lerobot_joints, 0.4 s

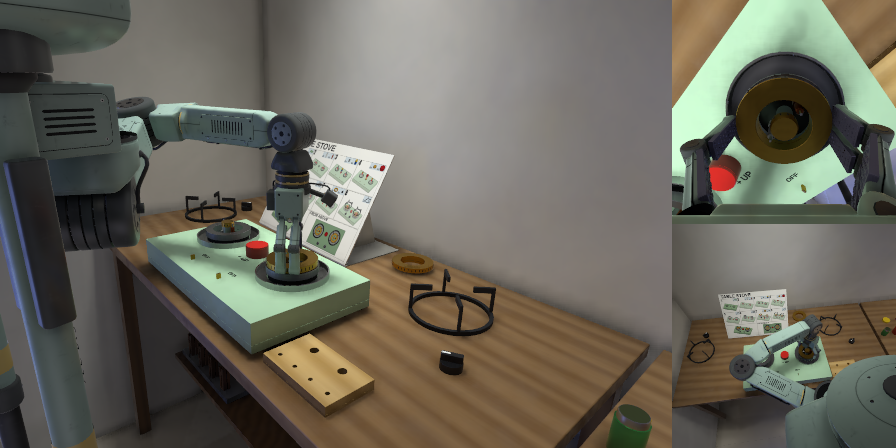R joints -56 103 78 134 73 89 -22, 553 -78 104, 0 0 -100, -84 -55 0, 101. Torso joints 618. Base. Camera -51 -640 445, 76 57 -31, 61 -79 3
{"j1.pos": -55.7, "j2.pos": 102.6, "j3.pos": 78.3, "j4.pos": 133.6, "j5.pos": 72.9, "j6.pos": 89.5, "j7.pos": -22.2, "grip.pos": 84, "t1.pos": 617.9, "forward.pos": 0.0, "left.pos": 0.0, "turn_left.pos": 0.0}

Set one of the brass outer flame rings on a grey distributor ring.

{"j1.pos": -55.8, "j2.pos": 102.6, "j3.pos": 78.3, "j4.pos": 133.7, "j5.pos": 72.9, "j6.pos": 89.5, "j7.pos": -22.2, "grip.pos": 94, "t1.pos": 618.0, "forward.pos": 0.0, "left.pos": 0.0, "turn_left.pos": 0.0}
